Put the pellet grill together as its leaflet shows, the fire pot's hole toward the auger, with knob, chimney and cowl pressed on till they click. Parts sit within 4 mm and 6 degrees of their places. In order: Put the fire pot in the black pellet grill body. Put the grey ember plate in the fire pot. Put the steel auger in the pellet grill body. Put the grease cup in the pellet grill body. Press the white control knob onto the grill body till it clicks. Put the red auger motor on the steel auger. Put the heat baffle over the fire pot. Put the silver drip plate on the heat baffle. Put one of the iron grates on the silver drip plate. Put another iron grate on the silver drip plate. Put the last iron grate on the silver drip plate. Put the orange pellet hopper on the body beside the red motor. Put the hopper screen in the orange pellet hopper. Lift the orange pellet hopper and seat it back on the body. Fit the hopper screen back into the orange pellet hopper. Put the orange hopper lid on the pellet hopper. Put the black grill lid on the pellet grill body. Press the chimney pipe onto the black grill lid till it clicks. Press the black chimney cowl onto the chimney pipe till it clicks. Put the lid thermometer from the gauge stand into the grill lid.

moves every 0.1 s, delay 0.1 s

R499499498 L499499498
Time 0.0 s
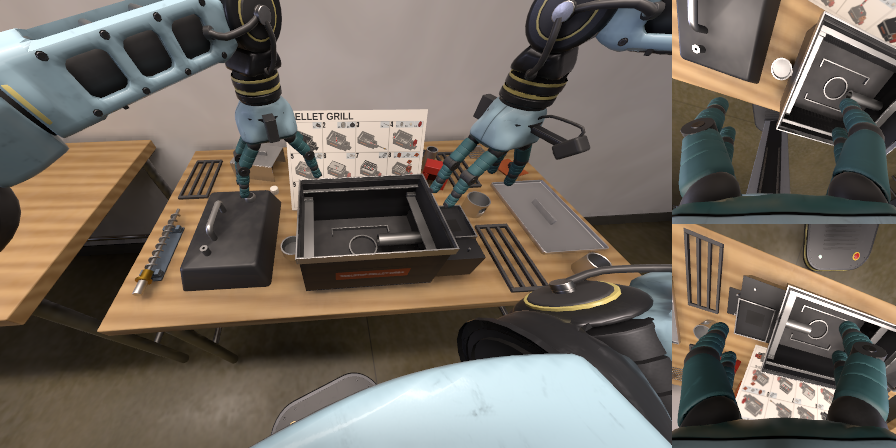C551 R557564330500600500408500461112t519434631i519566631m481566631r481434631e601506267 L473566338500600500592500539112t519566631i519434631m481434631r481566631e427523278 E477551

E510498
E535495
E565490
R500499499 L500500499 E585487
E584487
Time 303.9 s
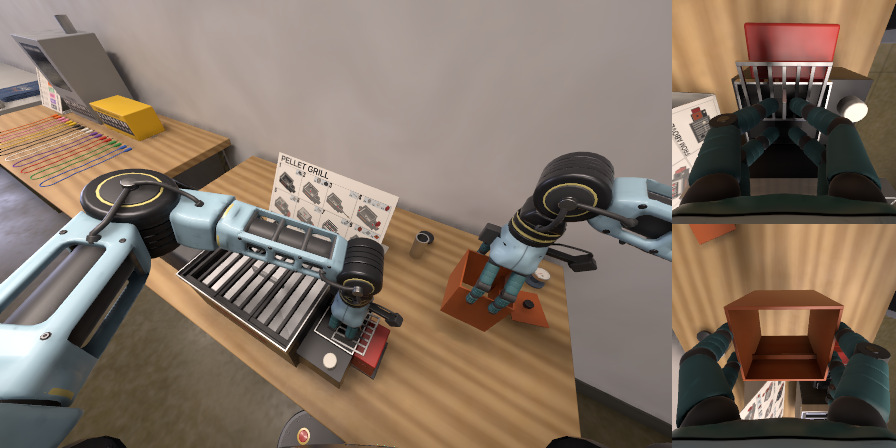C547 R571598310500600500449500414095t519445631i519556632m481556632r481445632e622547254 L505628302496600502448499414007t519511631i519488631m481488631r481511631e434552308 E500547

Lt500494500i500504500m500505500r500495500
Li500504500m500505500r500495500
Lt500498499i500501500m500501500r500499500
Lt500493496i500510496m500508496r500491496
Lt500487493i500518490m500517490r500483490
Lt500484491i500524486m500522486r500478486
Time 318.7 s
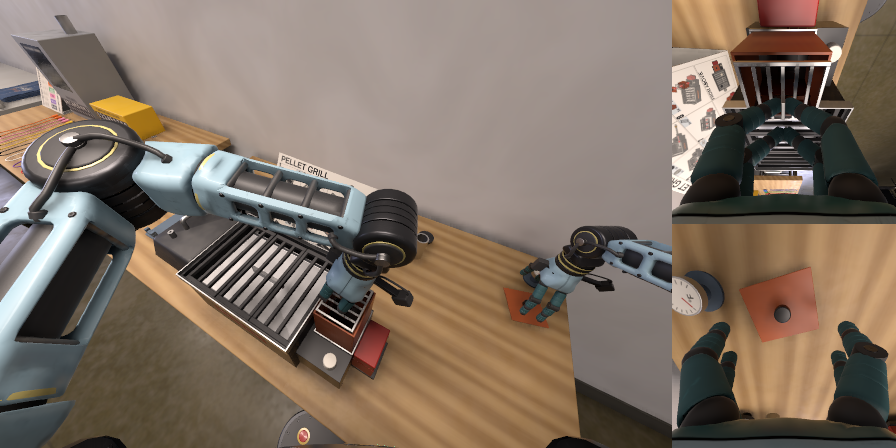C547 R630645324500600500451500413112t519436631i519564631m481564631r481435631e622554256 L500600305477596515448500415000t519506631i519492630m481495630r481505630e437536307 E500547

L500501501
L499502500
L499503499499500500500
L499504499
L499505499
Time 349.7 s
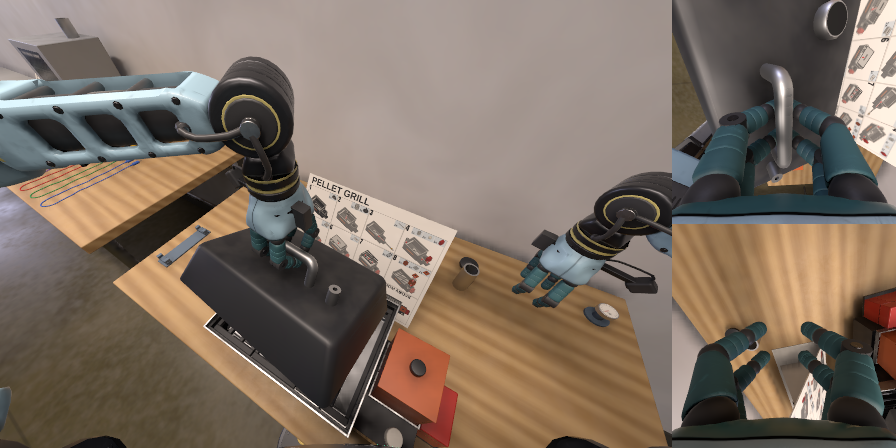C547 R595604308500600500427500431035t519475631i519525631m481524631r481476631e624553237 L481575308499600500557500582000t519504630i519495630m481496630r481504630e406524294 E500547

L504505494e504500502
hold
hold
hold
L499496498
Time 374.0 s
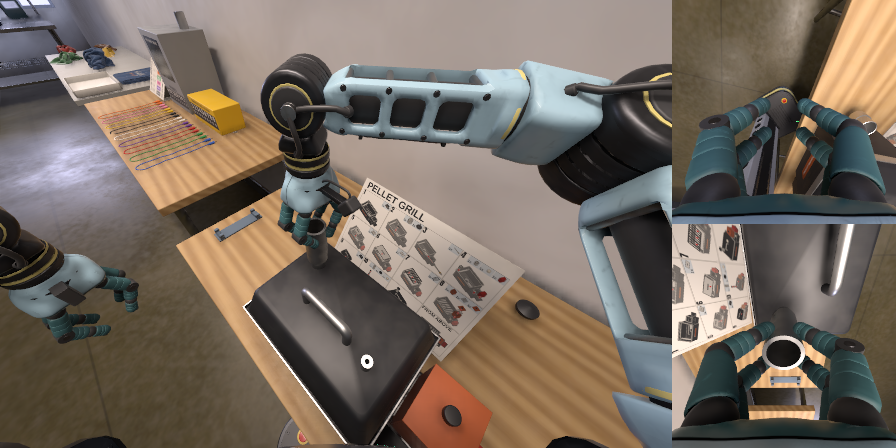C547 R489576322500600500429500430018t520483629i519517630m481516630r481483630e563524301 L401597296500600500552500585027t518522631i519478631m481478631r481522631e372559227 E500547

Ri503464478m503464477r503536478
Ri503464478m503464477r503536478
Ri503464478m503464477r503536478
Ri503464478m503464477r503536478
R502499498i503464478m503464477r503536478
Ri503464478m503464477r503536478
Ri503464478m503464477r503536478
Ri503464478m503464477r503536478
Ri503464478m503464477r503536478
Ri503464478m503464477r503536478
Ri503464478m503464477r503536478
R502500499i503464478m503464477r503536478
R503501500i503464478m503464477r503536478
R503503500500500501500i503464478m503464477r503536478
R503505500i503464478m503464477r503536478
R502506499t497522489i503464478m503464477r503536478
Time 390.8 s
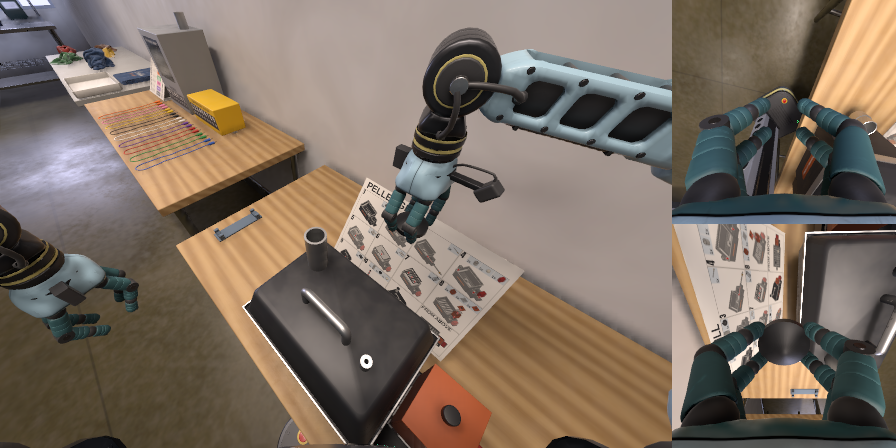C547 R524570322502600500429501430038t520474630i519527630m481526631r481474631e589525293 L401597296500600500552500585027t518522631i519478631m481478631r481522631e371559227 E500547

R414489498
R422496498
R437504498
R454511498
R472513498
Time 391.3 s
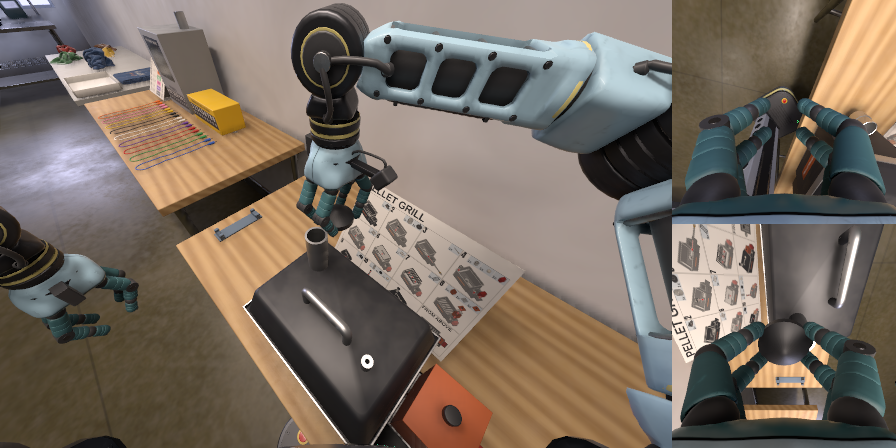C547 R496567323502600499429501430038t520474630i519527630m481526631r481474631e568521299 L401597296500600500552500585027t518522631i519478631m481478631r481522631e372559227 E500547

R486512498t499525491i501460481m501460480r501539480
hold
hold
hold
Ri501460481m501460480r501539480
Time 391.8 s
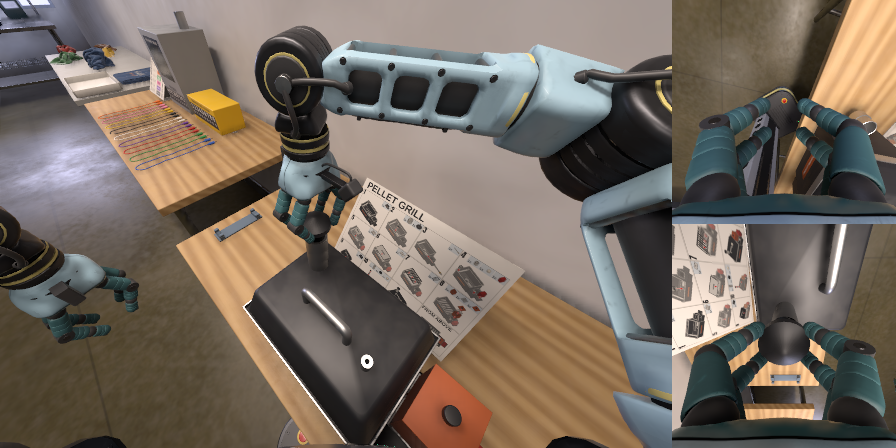C547 R489571322500600500429500430038t520474630i519527630m481526631r481474631e562523300 L401597296500600500552500585027t518522631i519478631m481478631r481522631e372559227 E500547

Ri501460481m501460480r501539480
R501500499i501460481m501460480r501539480
Ri501460481m501460480r501539480
Ri501460481m501460480r501539480
Ri501460481m501460480r501539480
Ri501460481m501460480r501539480
Ri501460481m501460480r501539480
Ri501460480m501460480r501539479
Ri502460480m501460480r501539479
R503499498i502460481m502460480r502539480
Ri502460481m502460480r502539480
Ri502460480m502460480r502539480
Ri502460480m502460480r502539480
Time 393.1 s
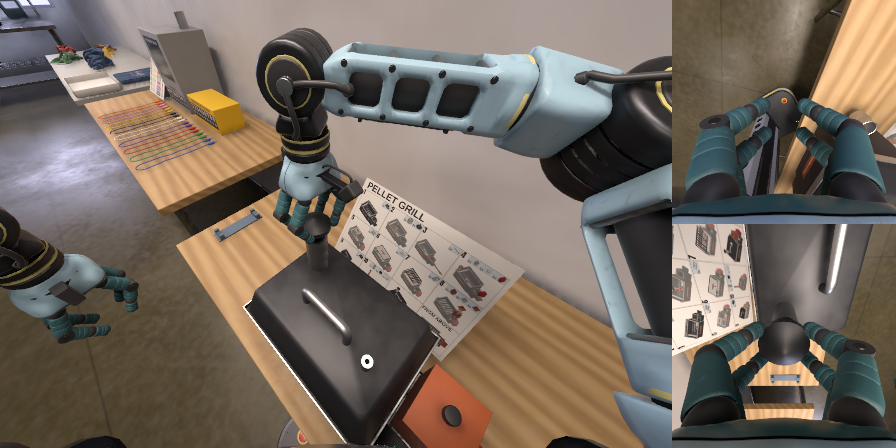C547 R489571322500600500429500430038t520474630i519527630m481526631r481474631e562523300 L401597296500600500552500585027t518522631i519478631m481478631r481522631e372559227 E500547

Ri502460480m502460480r502539480
Ri502460480m502460480r502539480
Ri502460480m502460480r502539480
R501500499i502460480m502460480r502539480
R500501499i502460480m502460480r502539480
R500503499i502460480m502460480r502539480
R501505499t498525491i502460480m502460480r502539480
R501506499i502460480m502460480r502539480
R501507499i502460480m502460480r502539480
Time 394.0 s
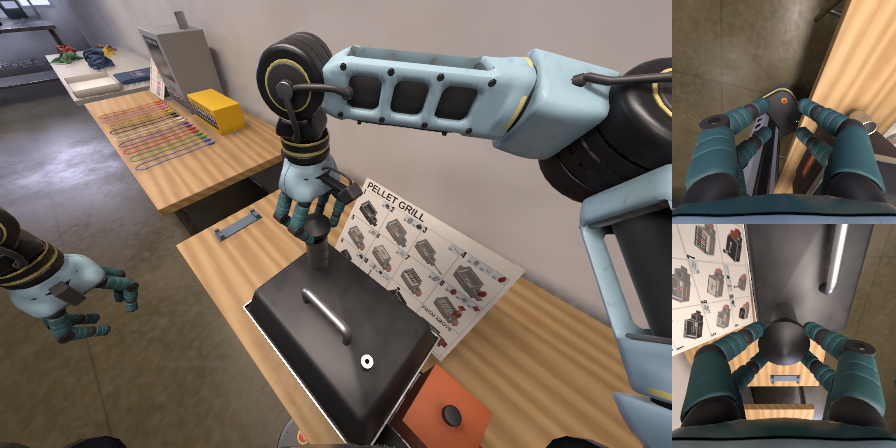C547 R489572322500600500429500430038t519473630i519527630m481526631r481474631e562523301 L401597296500600500552500585027t518522631i519478631m481478631r481522631e372559227 E500547

R501507499i502460480m502460480r502539480
R501508499i502460480m502460480r502539480
R501507499i502460480m502460480r502539480
R501507499i502460480m502460480r502539480
R501507499i502460480m502460480r502539480
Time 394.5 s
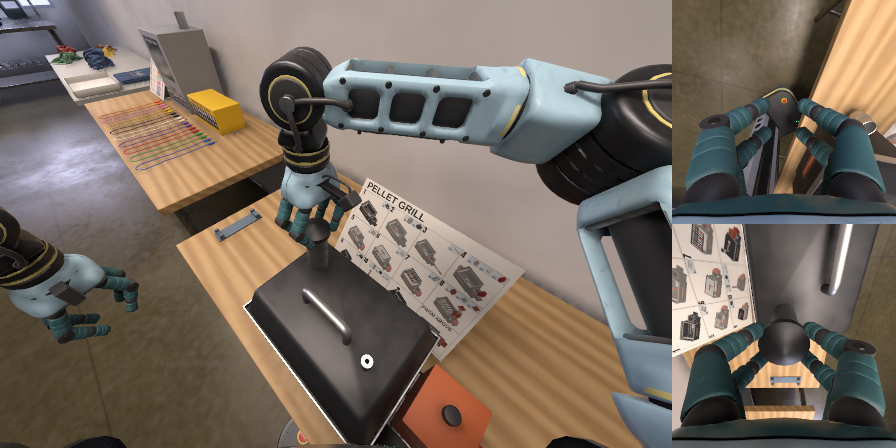C547 R489575322500600500429500430038t519473630i519527630m481526631r481474631e562524301 L401597296500600500552500585027t518522631i519478631m481478631r481522631e372559227 E500547

R501508498i502460480m502460480r502539480
R501508499i502460480m502460480r502539480
R501507499i502460480m502460480r502539480
R501508499i502460481m502460480r502539480
R501509499i502460481m502460480r502539480
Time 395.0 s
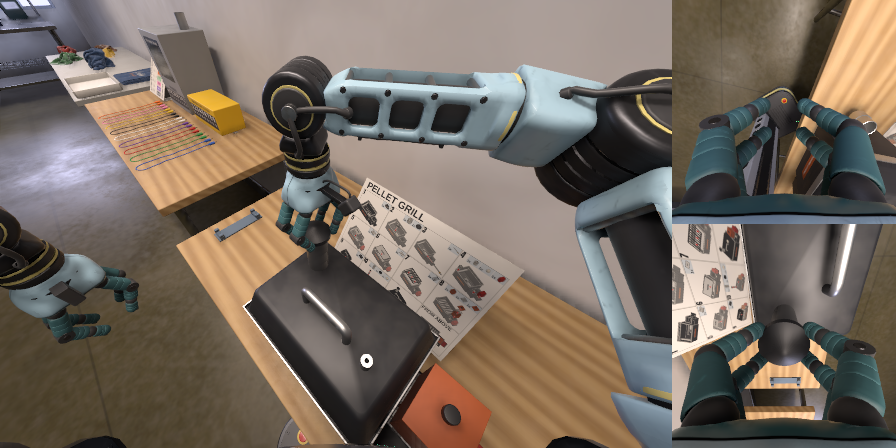C547 R489577323500600500429500430038t519473630i519527630m481526631r481474631e563525302 L401597296500600500552500585027t518522631i519478631m481478631r481522631e372559227 E500547

R501510499i502460480m502460480r502539479
R501511499t500526490i500461481r500539480
R501512500500500500500
R501500500
hold
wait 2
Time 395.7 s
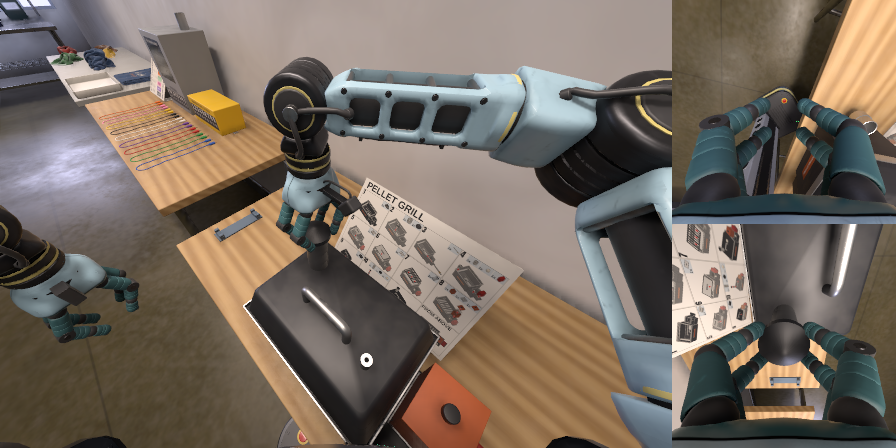C547 R489577323500600500429500430037t520474630i519527630m481526631r481474631e563525302 L401597296500600500552500585027t518522631i519478631m481478631r481522631e372559228 E500547

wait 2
R501500498
R501499498
R501498498
R501497498
hold
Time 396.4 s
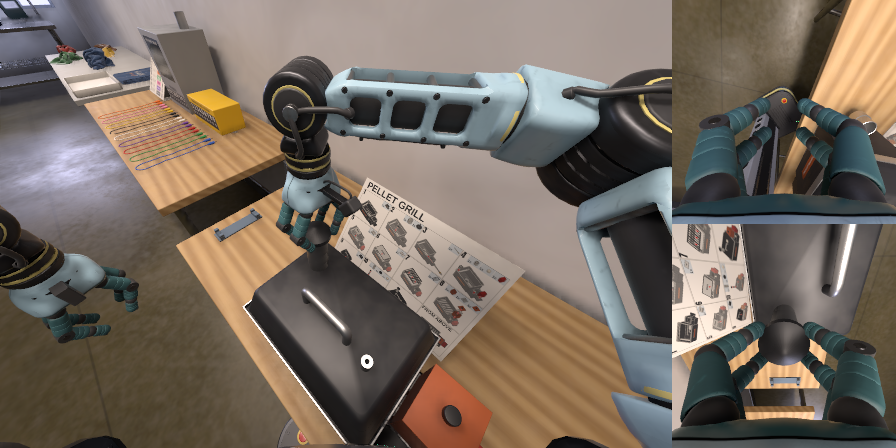C547 R489577322500600500429500430037t520474630i519527630m481526631r481474631e563525301 L401597296500600500552500585027t518522631i519478631m481478631r481522631e372559227 E500547

hold
R501499498
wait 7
Rt499524491i500462482m500462481r500537482
Rt499512497i500480494m500480494r500519494
Rt500499500i500501500m500501500r500499500
Rt500498500i500502500m500502500r500498500
Rt500497500i500504500m500504500r500497500
Rt500493500i500507500m500508500r500492500
Rt499492501i500508500m500509500r500491500
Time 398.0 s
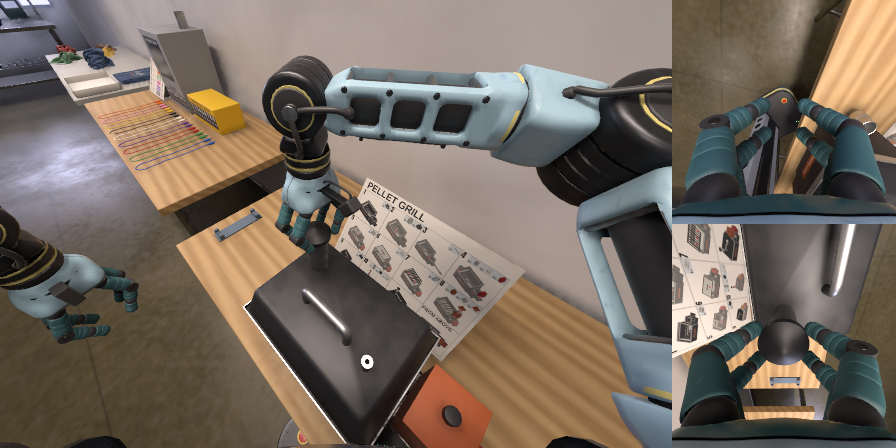C547 R489577322500600500429500430045t520470630i519530631m481529631r481470631e563525301 L401597296500600500552500585027t518522631i519478631m481478631r481522631e372559227 E500547

Rt499495501i500505500m500507500r500493500
Rm500503500r500498500
R501499499
R501496499t500501500
R501488498
R501479498
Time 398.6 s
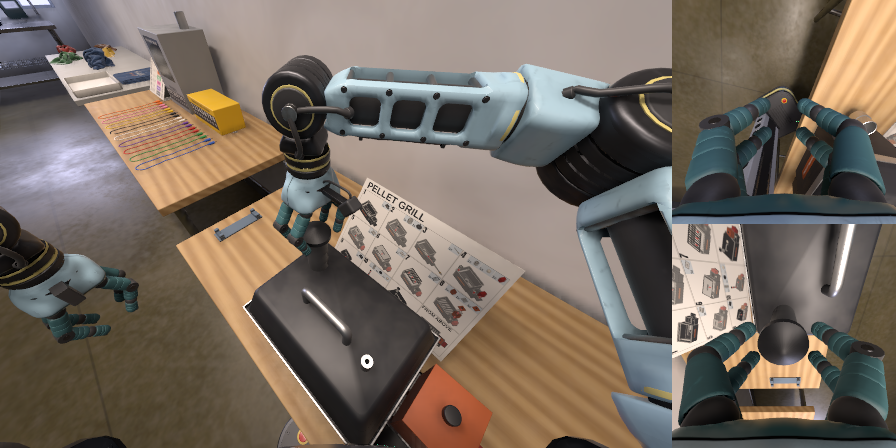C547 R489576322500600500429500430056t519464631i519536631m481536631r481464631e563524301 L401597296500600500552500585027t518522631i519478631m481478631r481522631e372559227 E500547

R501471498
R502468498
R501473499
R501482499
hold
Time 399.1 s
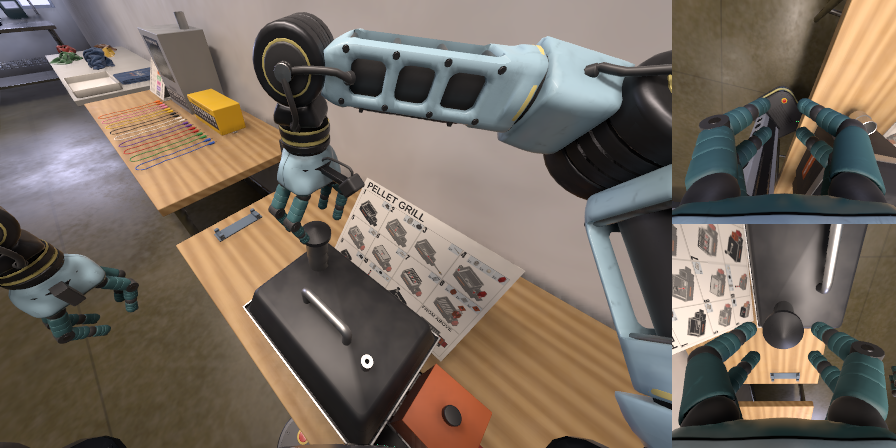C547 R489566322500600500429500430056t519464631i519536631m481536631r481464631e562521300 L401597296500600500552500585027t518522631i519478631m481478631r481522631e372559227 E500547

hold
hold
hold
B499499500
B493493500
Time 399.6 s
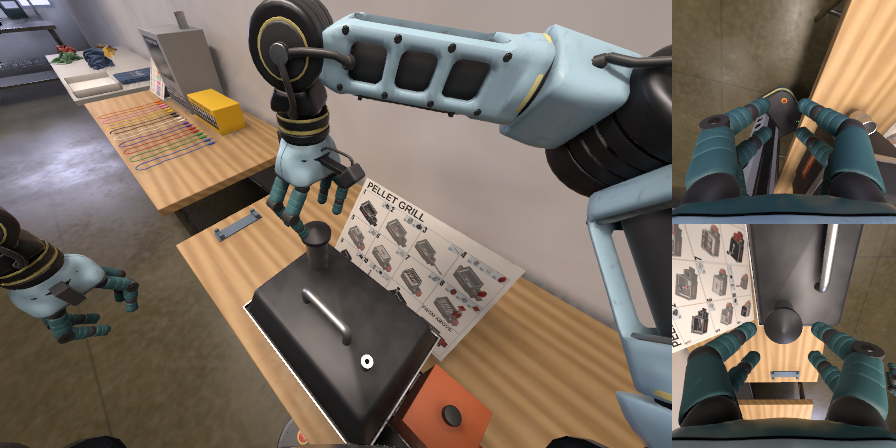C547 R489565322500600500429500430056t519464631i519536631m481536631r481464631e562520299 L401597296500600500552500585027t518522631i519478631m481478631r481522631e372559227 E500547

B483483500
B472472500
R507497494 B464464500
B459458501
B458457501
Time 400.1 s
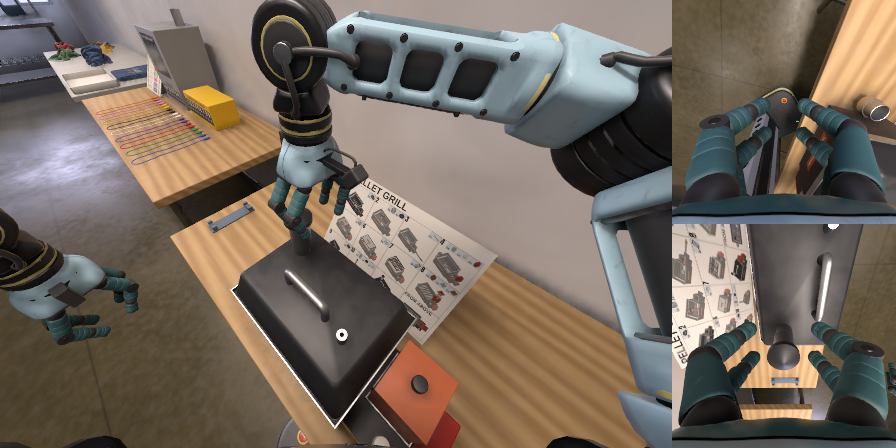C547 R490565321500600500429500430056t519464631i519536631m481536631r481464631e563520299 L402597295500600500552500585027t518522631i519478631m481478631r481522631e372559227 E500547

B461461500
B468468500
B478477500
B489488500
hold
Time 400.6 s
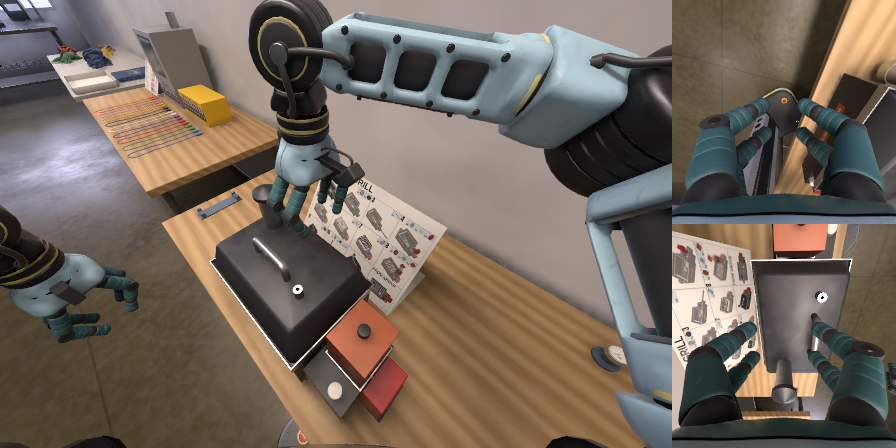C547 R489565323499600500429500430056t519464631i519536631m481536631r481464631e560521301 L401597296500600500552500585027t518522631i519478631m481478631r481522631e370559229 E500547

hold
hold
hold
hold
hold
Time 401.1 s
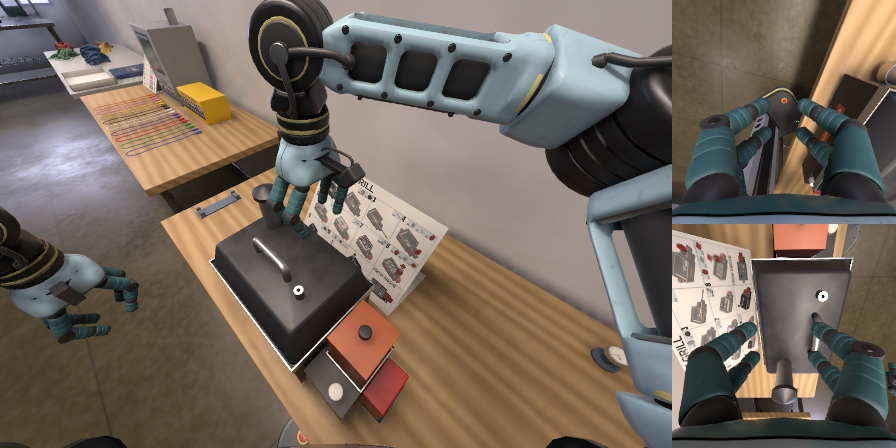C547 R489565322500600500429500430056t519464631i519536631m481536631r481464631e562520299 L401598296500600500552500585027t518522631i519478631m481478631r481522631e372559227 E500547

hold
hold
hold
hold
hold
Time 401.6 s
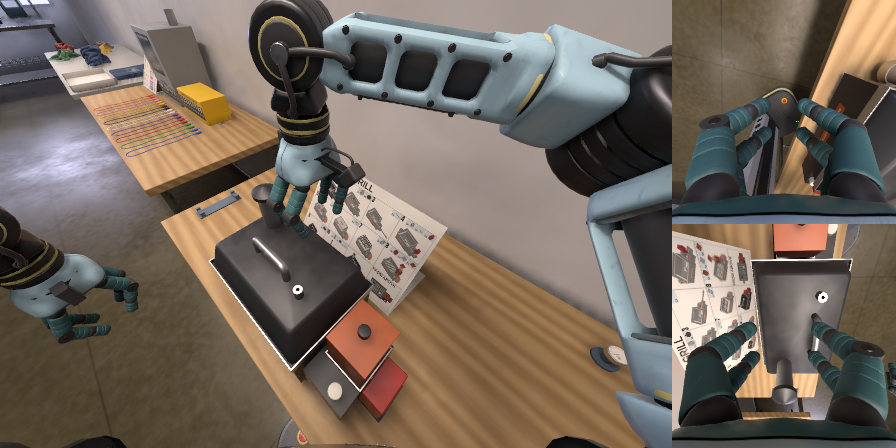C547 R489565322500600500429500430056t519464631i519536631m481536631r481464631e562520299 L401597296500600500552500585027t518522631i519478631m481478631r481522631e372559227 E500547

R504500498t500502500i500497500m500497500r500503500
R508503498t500505500i500492500m500492500r500508500
R519508496t500502500i500496500m500496500r500504500
R533513494t500499500i500501500m500501500r500499500
R551520490m500503500r500497500
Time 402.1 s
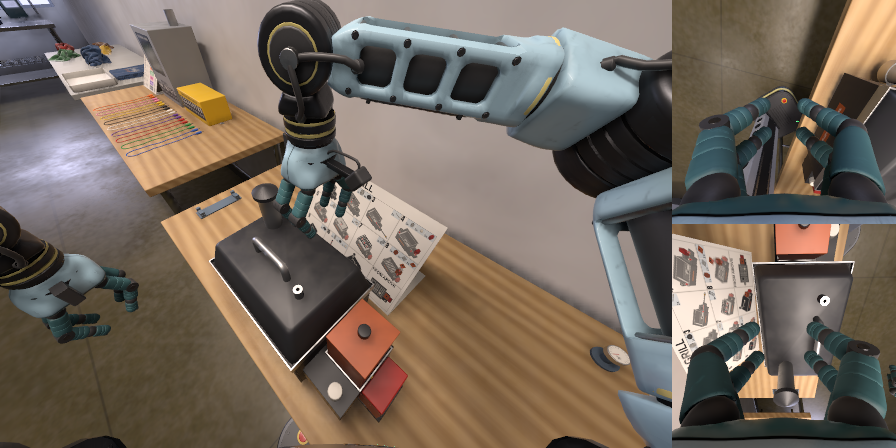C547 R492566322500600500429500430048t519467631i519531631m481532631r481468631e564521299 L401597296500600500552500585027t518522631i519478631m481478631r481522631e372559227 E500547

R566526488
R576531486
R582533484
R583535484499501499500
R584535483
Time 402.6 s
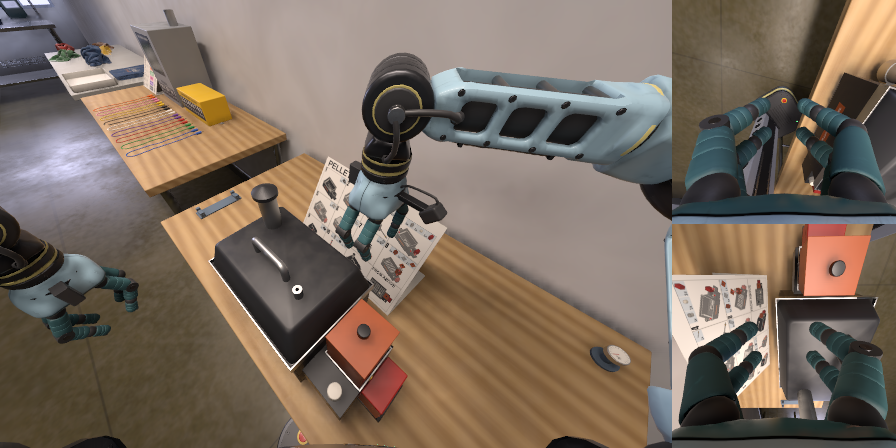C547 R519578317499600501429500430053t519465631i519534631m481534631r481466631e592528292 L401597296500600500552500585027t518522631i519478631m481478631r481522631e371559227 E500547

R584535483
R584535483
R584535483
R584535483
R584536483499501499500
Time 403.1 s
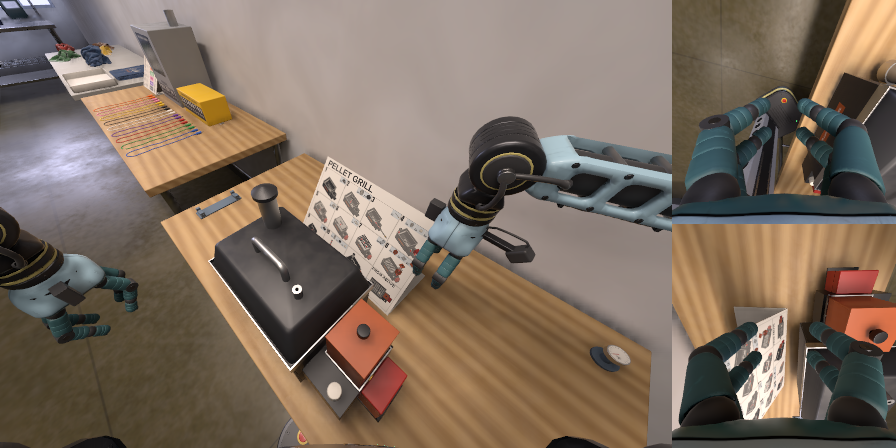C547 R550591311499600501428500431053t519465631i519534631m481534631r481466631e616541271 L401597296500600500552500585027t518522631i519478631m481478631r481522631e371559227 E500547

R584536484
R584536483
R585535484
R585535483
R585535483e501520435
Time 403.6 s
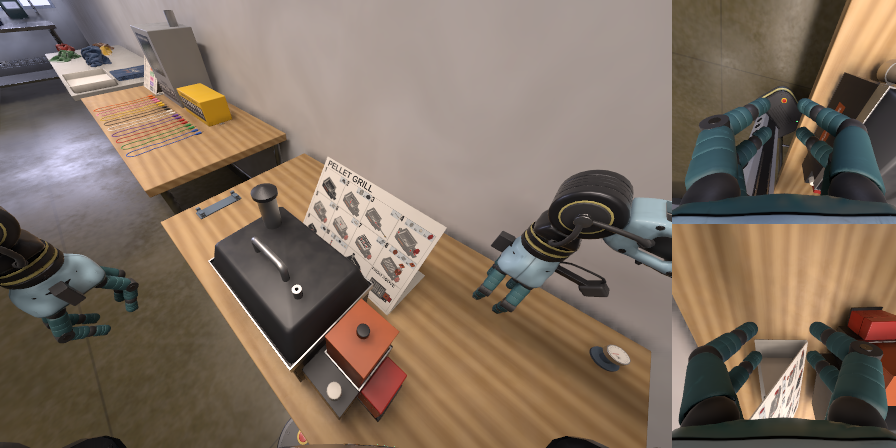C547 R582605306498600500428499431053t519465631i519534631m481534631r481466631e625552242 L401597296500600500552500585027t518522631i519478631m481478631r481522631e371559227 E500547

R585535483e497517443
R585535484500501499500e495514451
R584535484e494509460
R585536484e494508470
R585536483
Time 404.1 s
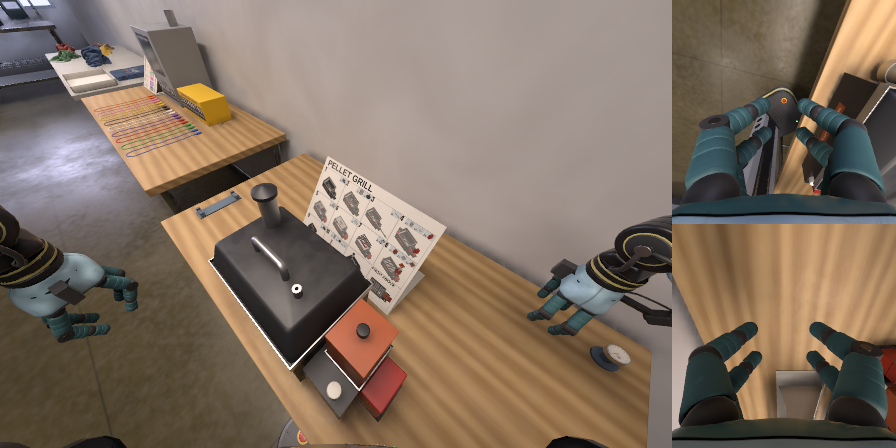C547 R613618300498600500427498432053t519465631i519534631m481534631r481466631e623557224 L401597296500600500552500585027t518522631i519478631m481478631r481522631e371559227 E500547

R585536484
R585536483
R585535484501501498500
R584534484e502501511
R582533484
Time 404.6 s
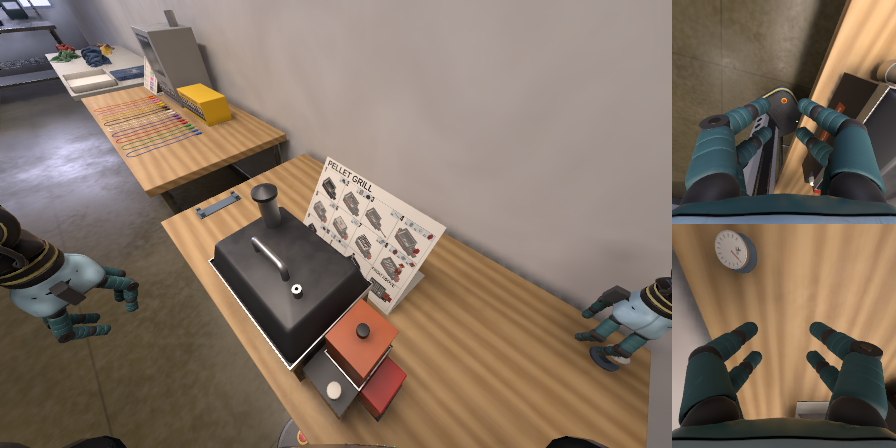C547 R644632294498600500427498432053t519465631i519534631m481534631r481466631e623557224 L401597296500600500552500585027t518522631i519478631m481478631r481522631e371559227 E500547

R573529486
R561524488
R544516492
R529509495
hold
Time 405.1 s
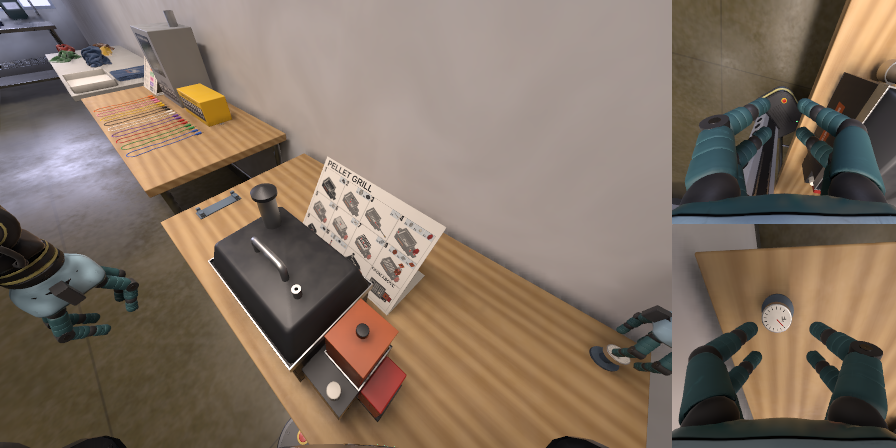C547 R665641290498600500426499432053t519465631i519534631m481534631r481466631e624557232 L401597296500600500552500585027t518522631i519478631m481478631r481522631e371559227 E500547

hold
hold
R501499499
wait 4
R498499499
hold
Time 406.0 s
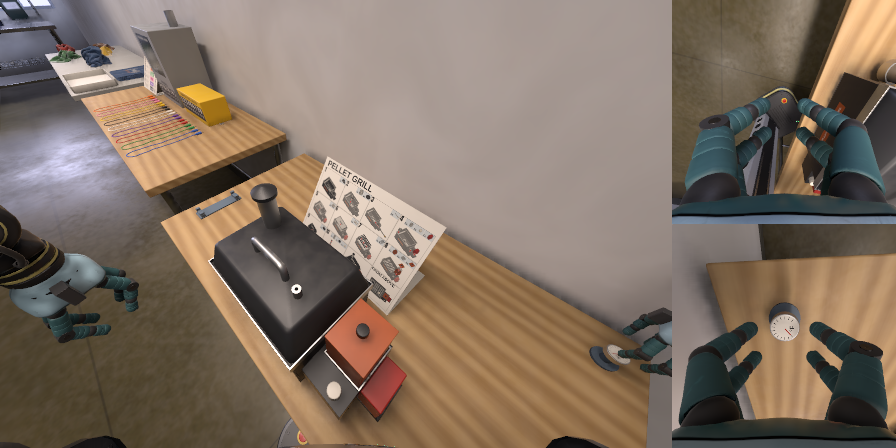C547 R667641289500600500426500432053t519465631i519534631m481534631r481466631e624557233 L401597296500600500552500585027t518522631i519478631m481478631r481522631e371559227 E500547

hold
hold
R499500500
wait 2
R499502499t500505500i500495500m500495500r500505500
R499505499
R499514499t500505500m500495500r500505500
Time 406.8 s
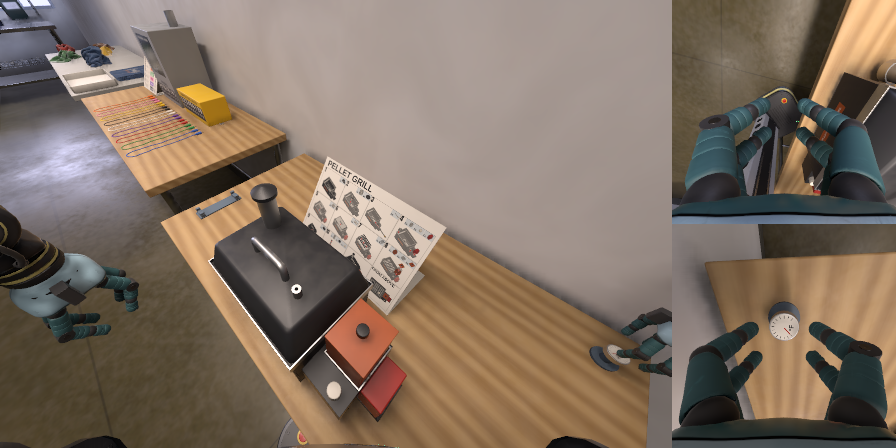C547 R667642290500600500426500432047t519469631i519532631m481532631r481469631e625557233 L401597296500600500552500585027t518522631i519478631m481478631r481522631e371559227 E500547

R500523500499501499500t500501500i500499500m500499500r500501500
R500529500t500505499i500492499m500492499r500508499
R500529500t500502500i500497500m500498500r500502500
R500522499t500506499i500491499m500491498r500509498
R500514499t500500501i500501501m500501501r500499501
